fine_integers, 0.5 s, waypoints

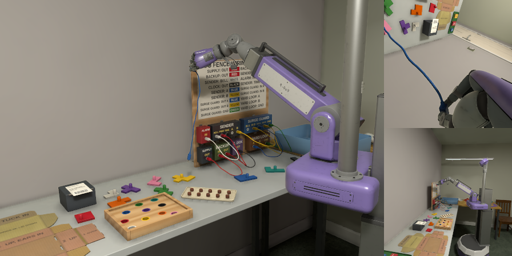R 700 -30 529, 89 -32 -33, 26 94 -21, 0, tips 15 38 122, 16 61 122, 7 33 72, -8 30 65, -17 31 58. Base. Camera -324 1223 626, 62 -75 -22, -77 -64 -3
70046,-3035,52915,1141,19247,-3890,0,1491,3753,12186,1615,6110,12207,722,3260,7175,-763,2952,6513,-1682,3103,5761,0,0,0

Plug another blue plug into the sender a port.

69650,-3301,53111,1105,19278,-3837,37,1621,4454,11948,1690,5520,12104,719,3262,7020,-864,2908,6311,-1615,3105,5835,-10317,-5981,40
